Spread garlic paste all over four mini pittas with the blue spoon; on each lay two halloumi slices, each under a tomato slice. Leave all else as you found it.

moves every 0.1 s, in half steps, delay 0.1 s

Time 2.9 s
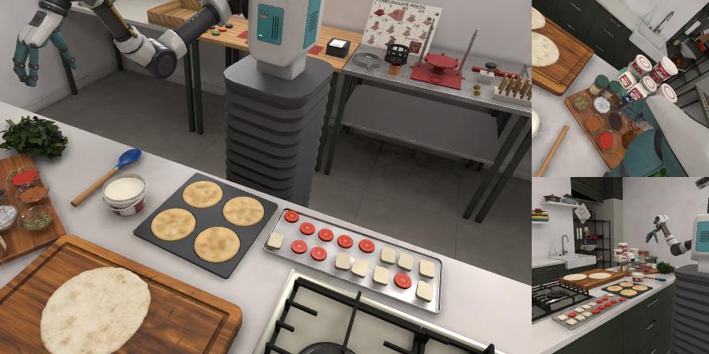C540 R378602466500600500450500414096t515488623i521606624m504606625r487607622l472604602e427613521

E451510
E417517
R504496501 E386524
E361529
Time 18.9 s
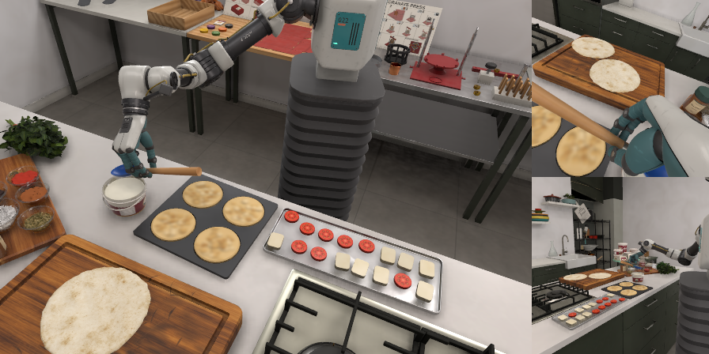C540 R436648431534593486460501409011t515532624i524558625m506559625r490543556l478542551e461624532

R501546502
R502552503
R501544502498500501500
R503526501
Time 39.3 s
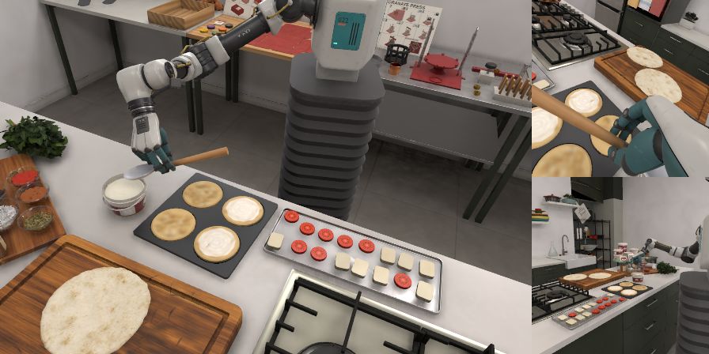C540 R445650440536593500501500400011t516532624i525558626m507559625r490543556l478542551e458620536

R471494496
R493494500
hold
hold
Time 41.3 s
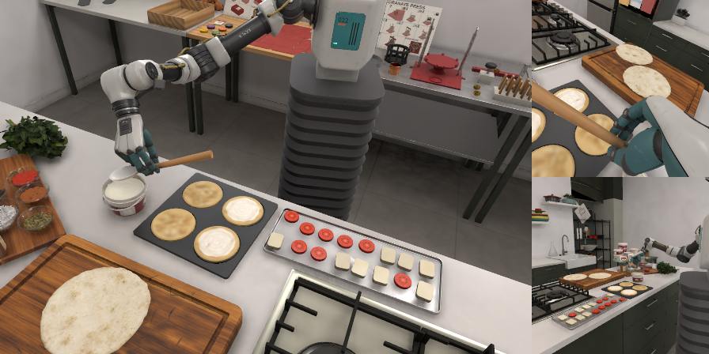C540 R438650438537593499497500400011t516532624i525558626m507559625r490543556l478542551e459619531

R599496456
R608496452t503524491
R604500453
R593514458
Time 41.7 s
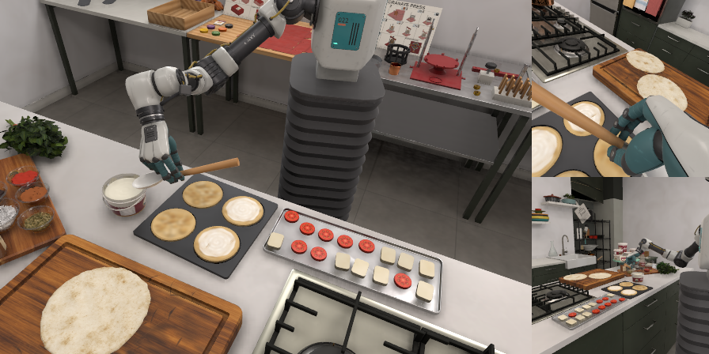C540 R458649429537593499497500400011t516532624i525558626m507559625r490543556l478542551e468628525

R577530467
R553550478
R531560488
R513560498
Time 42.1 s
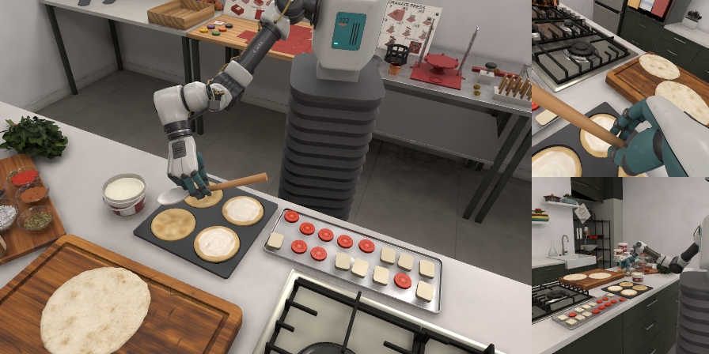C540 R473653422537593499497500400011t516532624i525558626m507559625r490543556l478542551e480636518

R506548501
R501526502
hold
hold
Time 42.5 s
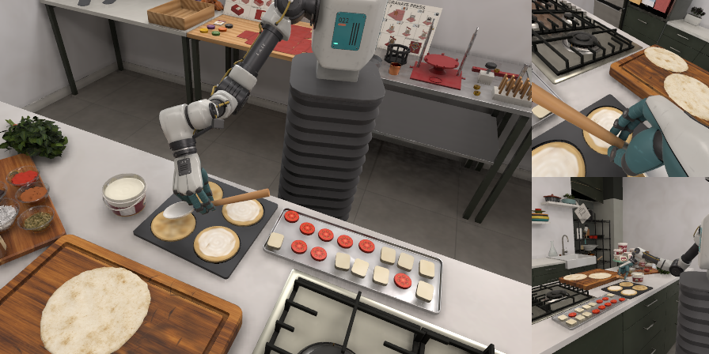C540 R475666421537593499497500400011t516532624i525558626m507559625r490543556l478542551e484639519

hold
R504516502
R504534502
R504542502
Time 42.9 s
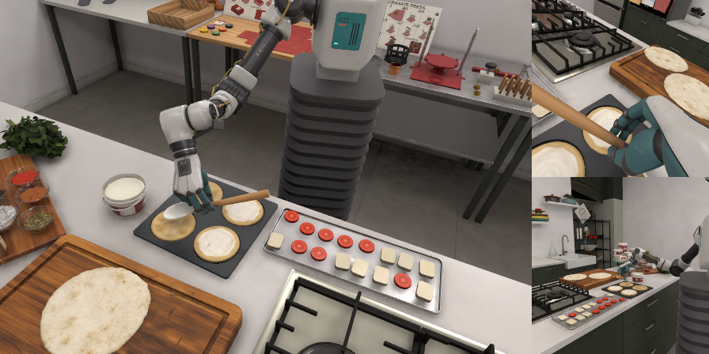C540 R475667421537593499497500400011t516532624i525558626m507559625r490543556l478542551e484639519

R504532502501502502500
R513520508
R520508518
R510500532
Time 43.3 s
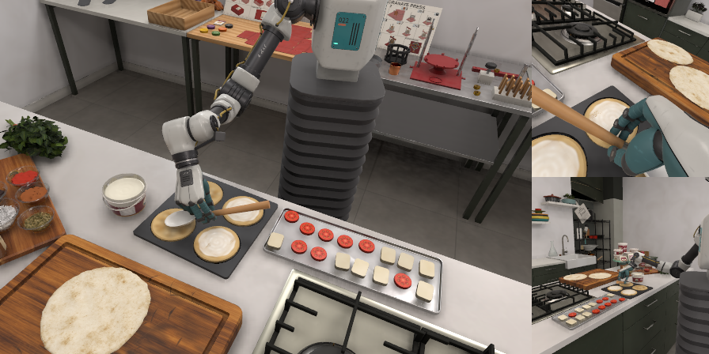C540 R476674421537593500497501400011t516532624i525558626m507559625r490543556l478542551e486641520

R492496542
R470496530
R458498509
R458498481499500498500
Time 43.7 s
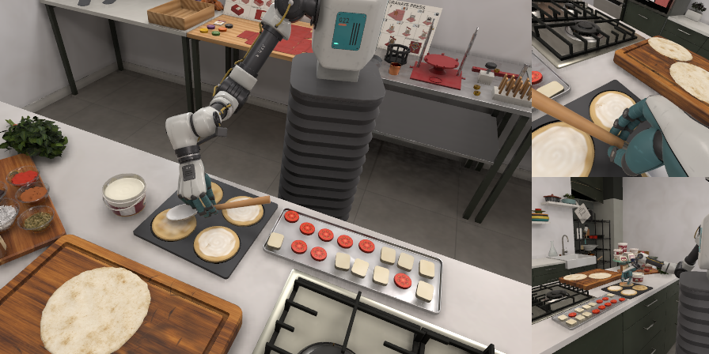C540 R475675427536593499497501400011t516532624i525558626m507559625r490543556l478542551e483642527

R467498459
R488496447
R509496446
R529496454
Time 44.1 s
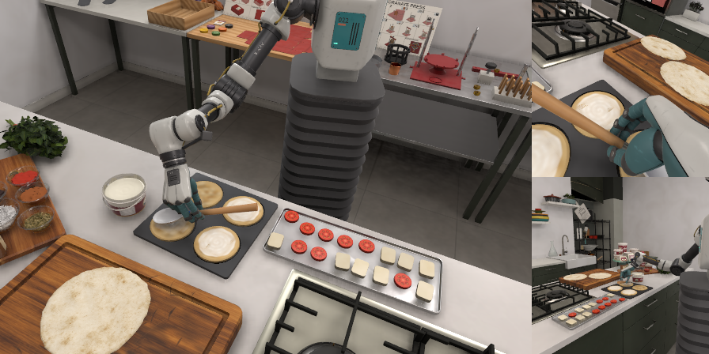C540 R467675421537593499497500400011t516532624i525558626m507558625r490543556l478542551e482638518

R544496465
R553496485
R557496505
R550496526
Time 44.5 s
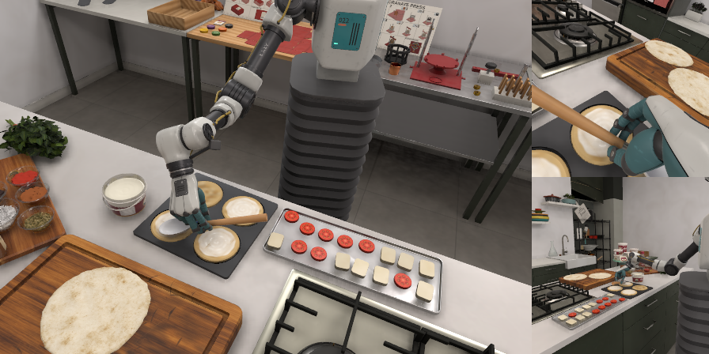C540 R475675413537593499497500400011t516532624i525558626m507558625r490543556l478542551e489638511

R543496541
R522498553
R502498557
R479498551
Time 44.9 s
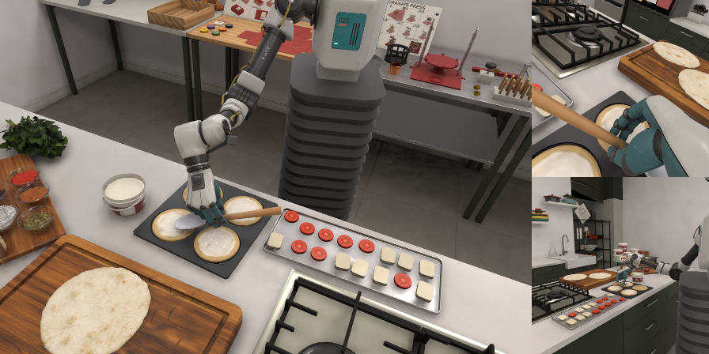C540 R483675418537593499496500400011t516532624i525558626m507558625r490543556l478542551e491644519

R465496541
R455496523
R458498509
R482498502
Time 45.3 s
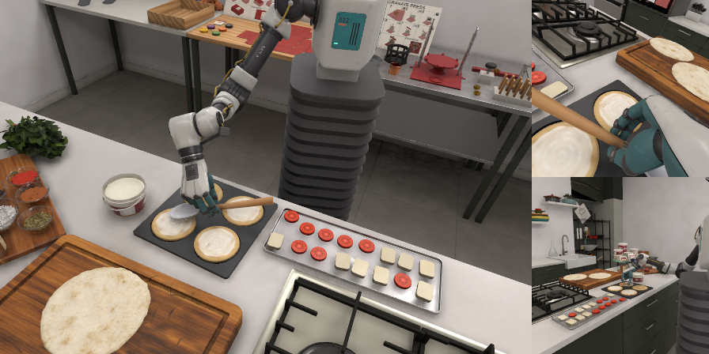C540 R476675428537593499497500400011t516532624i525558626m507558625r490543556l478542551e483643528

R511496502
R538496496
R550496485
R548498467
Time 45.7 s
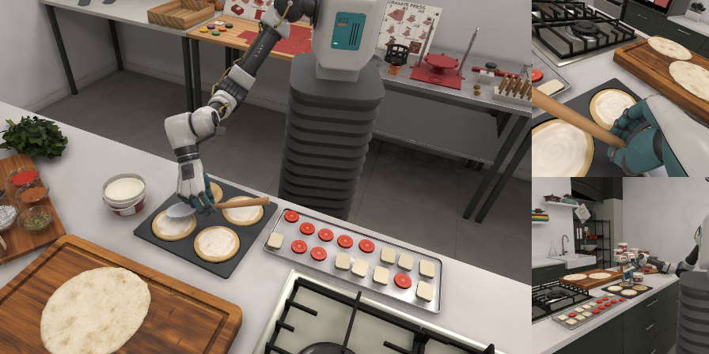C540 R475675428537593499497500400011t516532624i525558626m507558625r490543556l478542551e483643528

R533498453
R509498446
R488496447t502524491m499491497
R469496458
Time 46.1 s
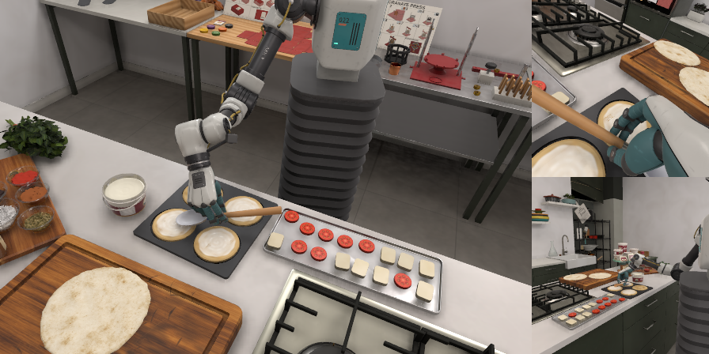C540 R483676420537593499497501400011t517532624i525558626m507558625r490543556l478542551e491644519

R456496472
R448496495
R447496512
R458498534
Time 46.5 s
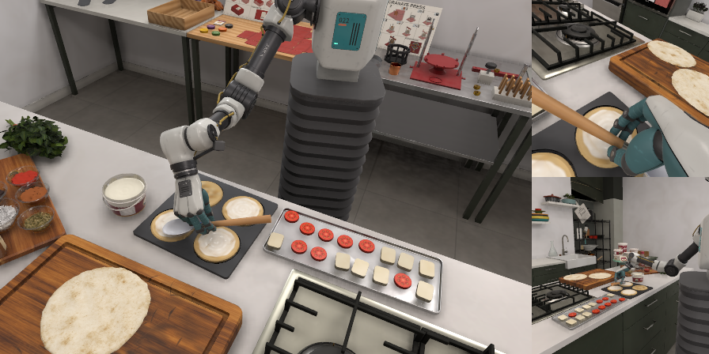C540 R474675413537593499497501400011t516532624i525558626m506558625r490543556l478542551e489637510

R470496548
R491498557
R510496556
R533496548m499490495
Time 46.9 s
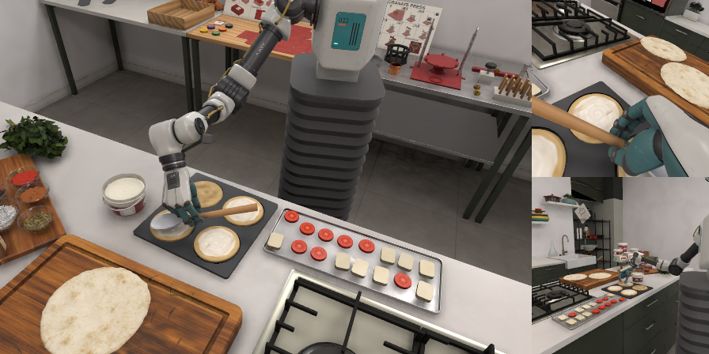C540 R467676421537593499496500400011t514532624i525558626m507559626r490543556l478542551e482638519

R545492534
R547480519
R542462508
R529434500
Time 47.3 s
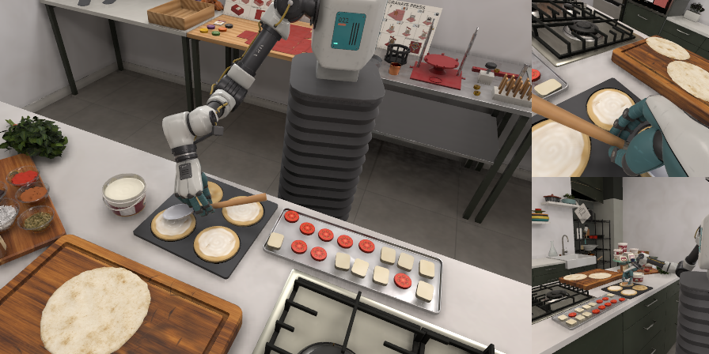C540 R475674429537593499496500400011t514532624i525558626m506559626r490543556l478542551e482643528

R513414498
R492408498500502500500
R471420503500508500500
R438438509500514500500
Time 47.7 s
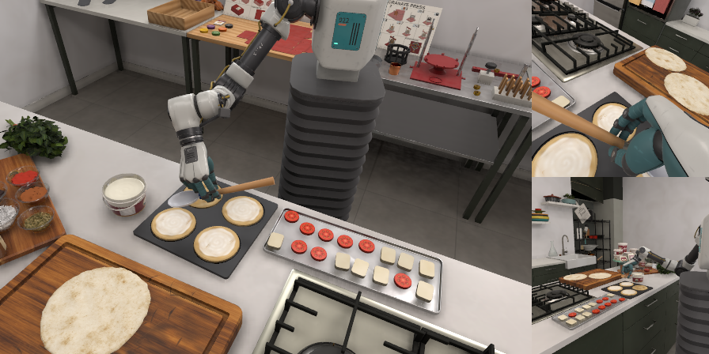C540 R478662428537593499496500400011t514532624i525558625m506559626r490543556l478542551e479640527

R410458511500520500500
R390474513500526500500t505524491m499489495
R389484511500528500500
R389488511500526500500
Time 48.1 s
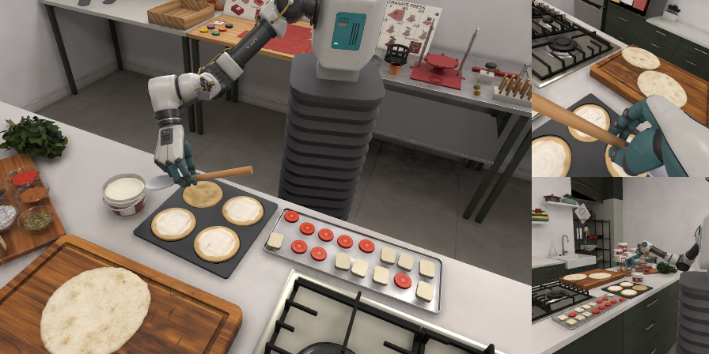C540 R460651430536593494483500402011t515532624i525558626m506559626r490543556l478542551e468631530

R393486510500526500500
R415488510500520500500
R440492508500514500500
R471494503498508501500
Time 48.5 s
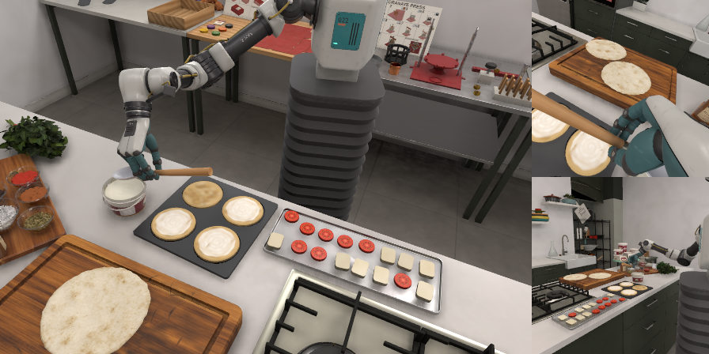C540 R441649431535593488467501406011t515532624i525558626m506559625r490543556l478542551e462624532

R492494503499504503500
hold
R504496502
hold
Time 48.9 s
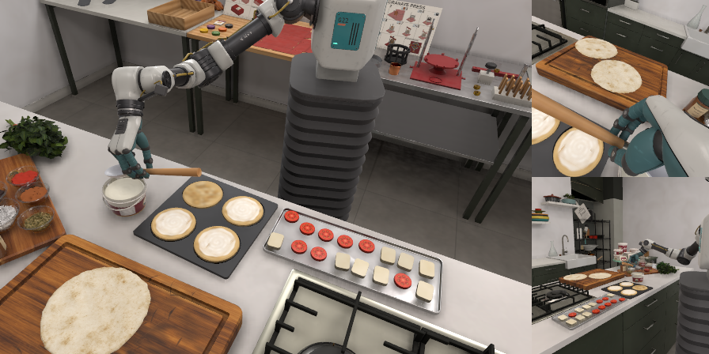C540 R435649431534593487463500407011t515532624i525558626m506559625r490543556l478542551e461623532

R503508501499502498500
R504528502499504496500
R502544503500504493500
R501548502501504494500
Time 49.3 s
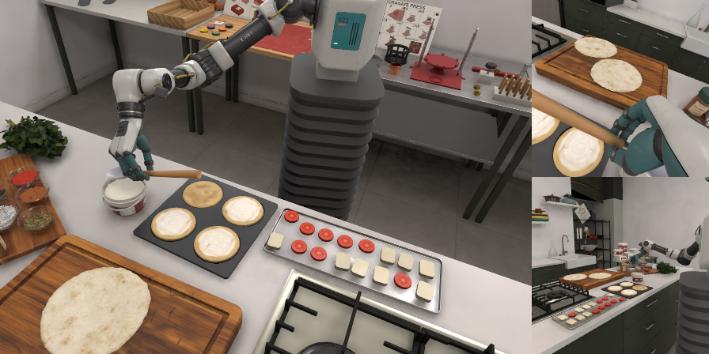C540 R435650431535593486462500408011t515532624i525558626m506559625r490543556l478542551e462624532

R501542502499504496500
R506528501499502498500
R506512501
R512498499
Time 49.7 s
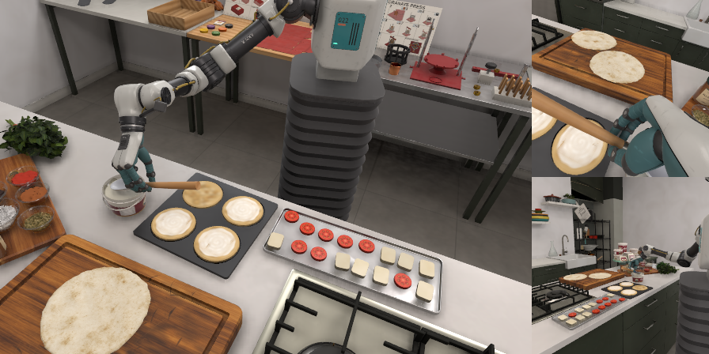C540 R435660431538591485459502409011t515532624i525558626m506559625r490543556l478542551e464627532

R512482499
R507460500
R504442502
R505438504
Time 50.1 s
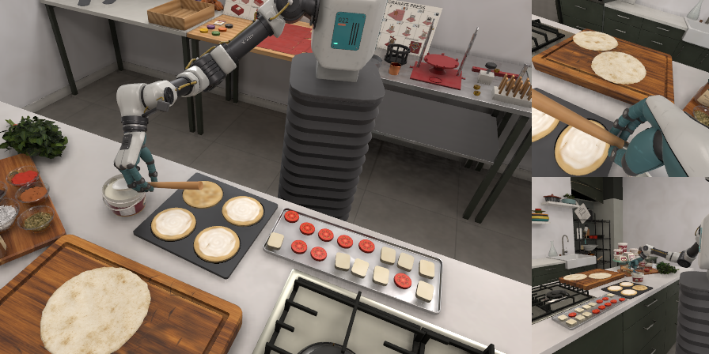C540 R436658431538591485459502409011t515532624i525558626m506559625r490543556l478542551e464626532

R525450507
R553472514
R581488519
R602494525
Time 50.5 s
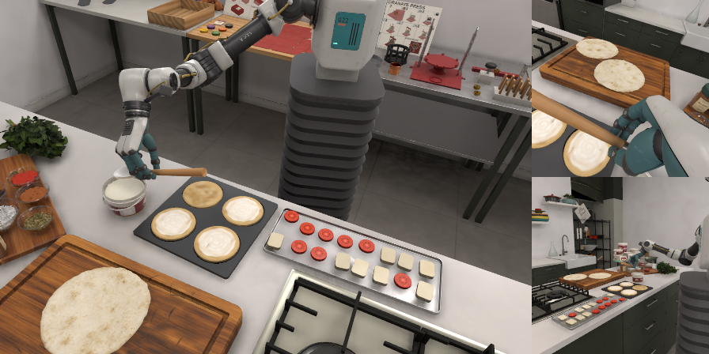C540 R441649432538591485459502409011t515532624i525558626m506559625r490543556l478542551e461624535

R612496525
R617498526
R616498524
R615498523
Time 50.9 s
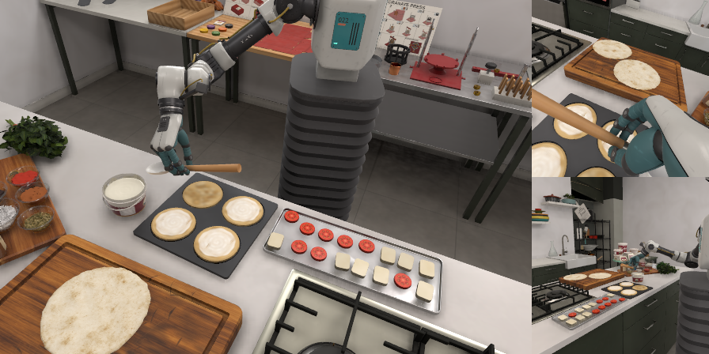C540 R462649437537591485459502409011t515532624i525558626m506559625r490543556l478542551e463629544

R607506521
R596522519
R571542515
R544558508
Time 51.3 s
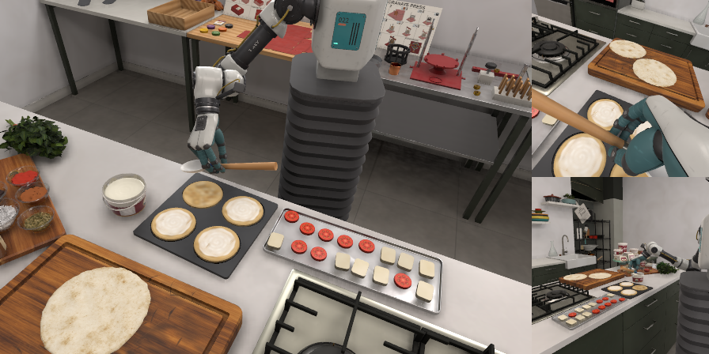C540 R483651442538591485459502409011t515532624i525558626m506559625r490543556l478542551e475642545

R522564504
R509558503
R504538502t505523491i496485493
R503516501
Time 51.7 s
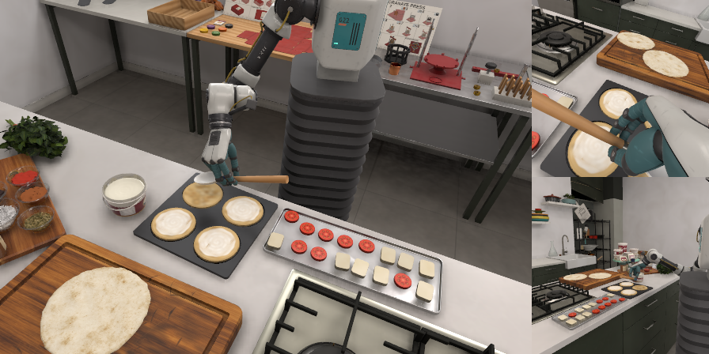C540 R489663443538591485459502409011t515532624i525558626m506559625r490543556l478542551e487650547

hold
hold
hold
hold
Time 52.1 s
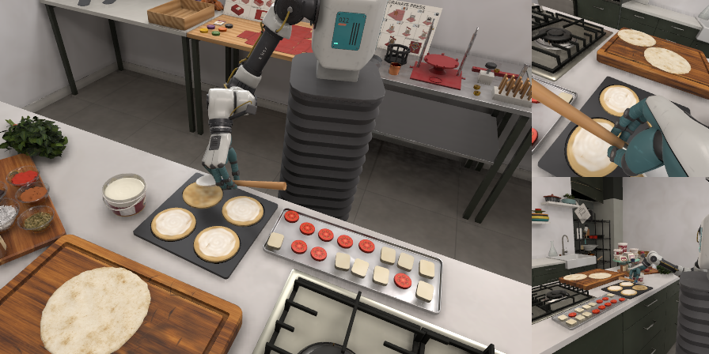C540 R489666443538591485459502409011t516532624i523558625m505558625r490543556l478542551e488651548

R502498499
hold
R502498499
hold
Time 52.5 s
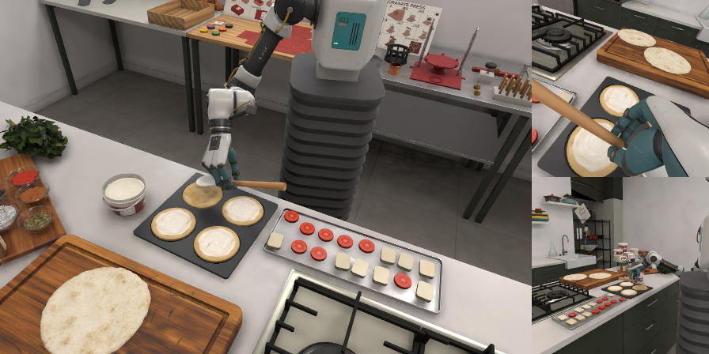C540 R489666443538591485459502409011t516532624i523558625m505558625r490543556l478542551e488651548

hold
R502512499498494501500t503524491i498485494
R503530501496488501500
R503538501494488502500
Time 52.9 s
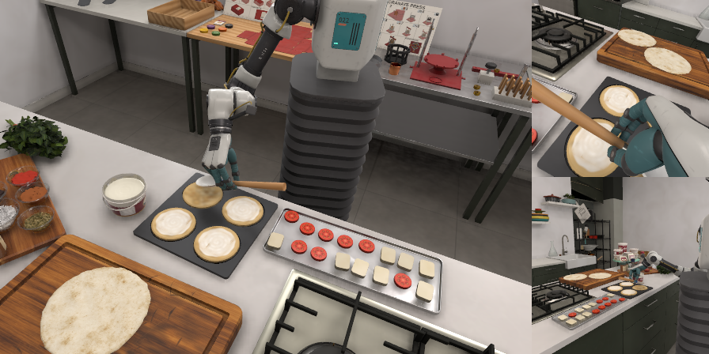C540 R489667443538591485461501408011t516532624i523558625m505558625r490543556l478542551e488651548

R503534501496492501500
R510524500
R518516505
R522506521
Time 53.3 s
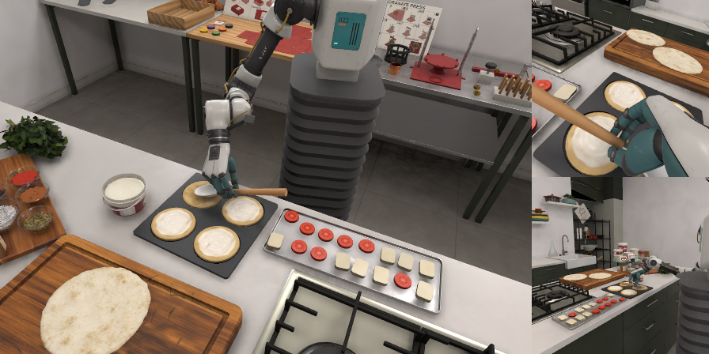C540 R490674443539591485467499406011t516532624i524558625m505558625r490543556l478542551e489652550

R517500535
R496498539
R473498531
R455498509500500500500
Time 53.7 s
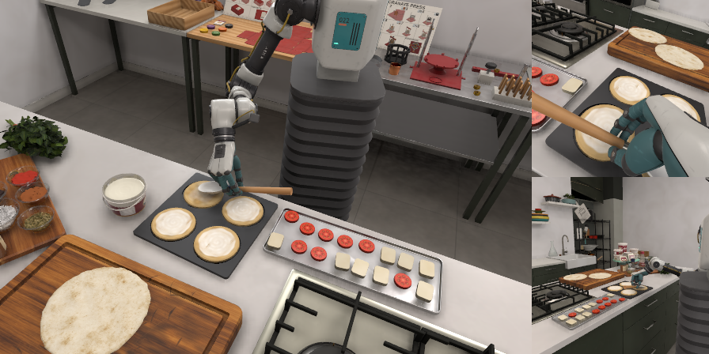C540 R492675448538591485466499406011t515532624i524558625m505558625r490543556l478542551e489651557

R451498485
R461498461
R478498447
R502498443t502524491m500491496
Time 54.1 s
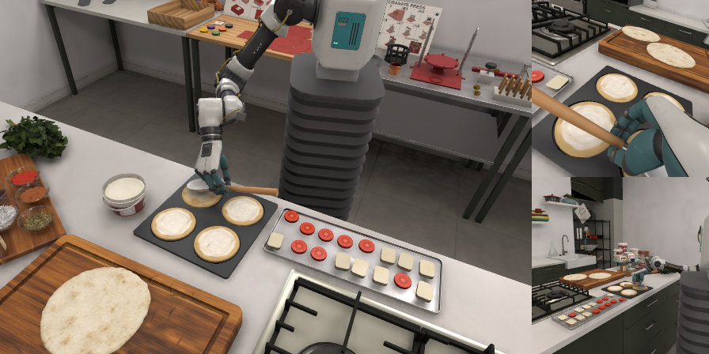C540 R482675447538591485466499406011t516532624i524558625m505557625r490543556l478542551e480646556

R521498446
R542496459
R552496474
R557498498
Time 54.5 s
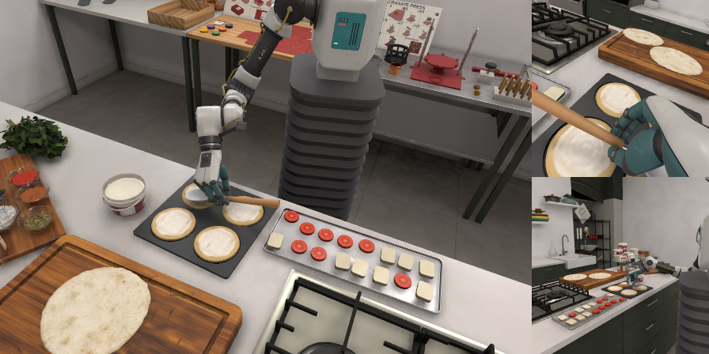C540 R485675437538591485466499406011t515532624i524558625m506558625r490543556l478542551e489651544

R553498517
R543498538
R528498551
R505498557
